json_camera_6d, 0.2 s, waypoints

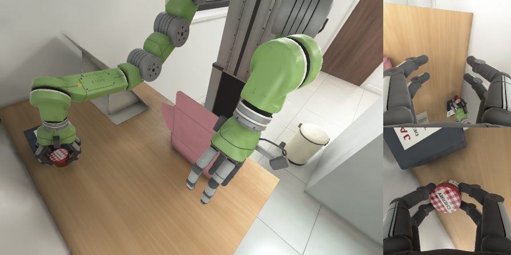R -444 99 601, -35 73 59, 83 -5 55, 37, tips 19 -26 146, 18 27 146, -18 26 146, -18 -26 145. L 38 114 370, -39 82 41, -58 13 -81, 66, tips 18 41 147, 18 -41 147, -18 -41 147, -18 41 147. Base. Camera 619, 11 -69 -72
{"right": {"position": [-0.444, 0.099, 0.601], "rotation": [-0.431, -0.683, 0.589, 0.833, -0.050, 0.551], "gripper": 0.037, "thumb": [0.019, -0.026, 0.146], "index": [0.018, 0.027, 0.146], "middle": [-0.018, 0.026, 0.146], "ring": [-0.018, -0.026, 0.145]}, "left": {"position": [0.038, 0.114, 0.370], "rotation": [0.715, 0.557, -0.422, -0.577, 0.129, -0.807], "gripper": 0.066, "thumb": [0.018, 0.041, 0.147], "index": [0.018, -0.041, 0.147], "middle": [-0.018, -0.041, 0.147], "ring": [-0.018, 0.041, 0.147]}, "base": [0.000, 0.000, 0.000]}

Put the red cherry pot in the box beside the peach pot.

{"right": {"position": [-0.444, 0.095, 0.596], "rotation": [-0.431, -0.684, 0.589, 0.833, -0.050, 0.551], "gripper": 0.022, "thumb": [0.019, -0.013, 0.142], "index": [0.018, 0.005, 0.138], "middle": [-0.018, 0.005, 0.139], "ring": [-0.018, -0.006, 0.139]}, "left": {"position": [0.038, 0.114, 0.370], "rotation": [0.715, 0.557, -0.422, -0.577, 0.129, -0.807], "gripper": 0.066, "thumb": [0.018, 0.042, 0.147], "index": [0.018, -0.041, 0.147], "middle": [-0.018, -0.041, 0.147], "ring": [-0.018, 0.041, 0.147]}, "base": [0.000, 0.000, 0.000]}
